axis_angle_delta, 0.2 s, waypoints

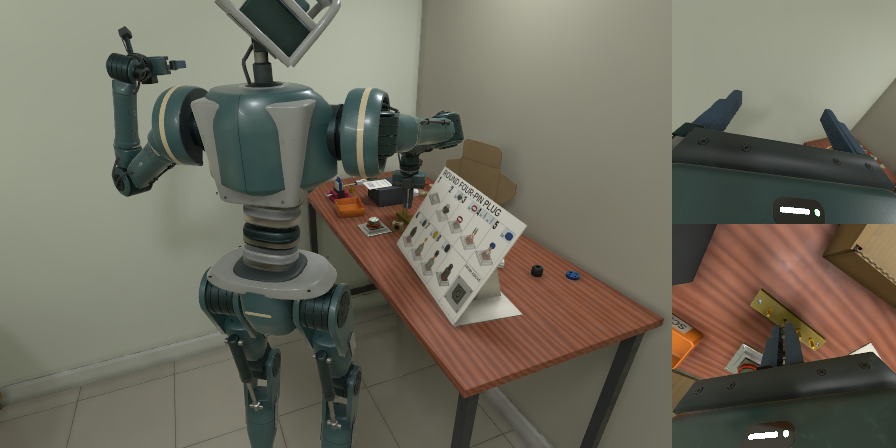R 576 -257 66, 1 0 -100, -5 -100 0, 6. L 328 457 560, 98 19 -7, 19 -98 2, 110. Base. Camera -773 -374 674, 86 25 -46, 26 -96 -3

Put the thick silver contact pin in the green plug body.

right position: -0.3 0.3 1.4; gripper: 0.0
base: 0.0 0.0 0.0
